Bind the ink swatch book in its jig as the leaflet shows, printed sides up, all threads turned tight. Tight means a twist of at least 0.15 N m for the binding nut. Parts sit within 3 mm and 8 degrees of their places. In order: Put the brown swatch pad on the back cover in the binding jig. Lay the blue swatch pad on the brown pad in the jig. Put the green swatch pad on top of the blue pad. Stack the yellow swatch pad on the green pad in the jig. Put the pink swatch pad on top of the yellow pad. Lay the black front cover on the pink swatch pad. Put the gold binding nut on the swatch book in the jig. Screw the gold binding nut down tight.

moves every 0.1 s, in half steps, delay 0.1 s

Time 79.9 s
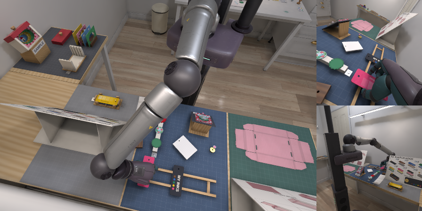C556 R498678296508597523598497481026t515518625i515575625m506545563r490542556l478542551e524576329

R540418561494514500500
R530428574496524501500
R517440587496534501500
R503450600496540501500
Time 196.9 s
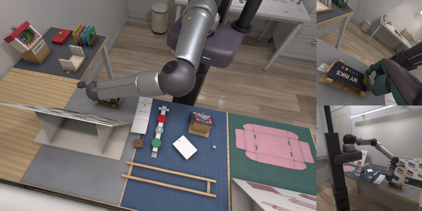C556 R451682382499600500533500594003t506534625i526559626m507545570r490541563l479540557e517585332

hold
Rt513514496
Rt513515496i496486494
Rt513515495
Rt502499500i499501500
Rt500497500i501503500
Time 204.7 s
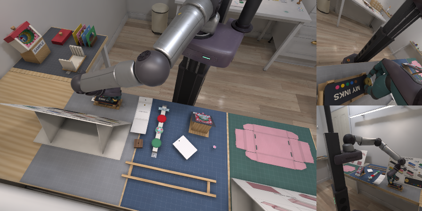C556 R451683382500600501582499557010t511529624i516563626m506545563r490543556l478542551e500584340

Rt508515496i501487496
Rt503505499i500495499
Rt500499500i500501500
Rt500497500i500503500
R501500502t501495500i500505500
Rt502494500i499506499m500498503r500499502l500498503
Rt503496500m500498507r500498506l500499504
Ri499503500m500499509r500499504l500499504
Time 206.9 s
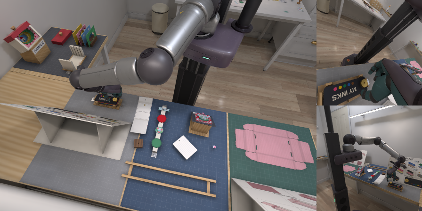C556 R451674382497600499582503557032t515514625i515579625m506543574r490540566l478539560e505576336

R545418517488500535500
R548430518491500530500
R541448516494500521500
R529466512
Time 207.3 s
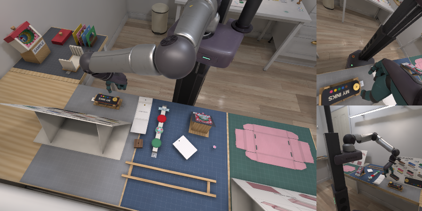C556 R458661384479597493580522556032t515514625i515579625m506543574r490540566l478539560e517564331

R515482508499500504500
hold
hold
hold
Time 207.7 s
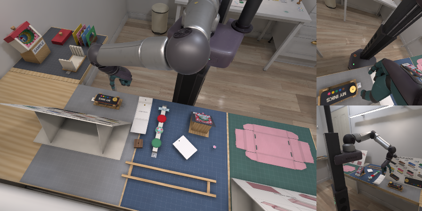C556 R460658385476597492579525556032t515514625i515579625m506543574r490540566l478539560e520562331

hold
hold
hold
hold
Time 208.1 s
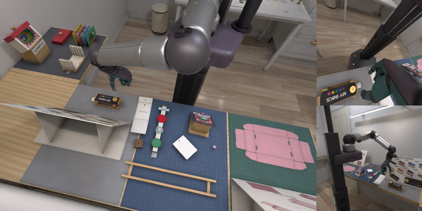C556 R460658385476597492579524556032t515514625i515579625m506543574r490540566l478539560e520562331

hold
hold
hold
hold
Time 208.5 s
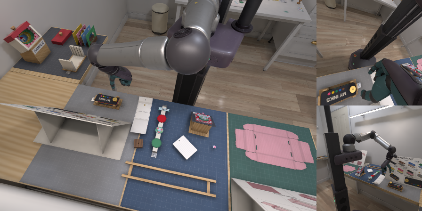C556 R460658385476597492579524556032t515514625i515579625m506543574r490540566l478539560e520562331

done
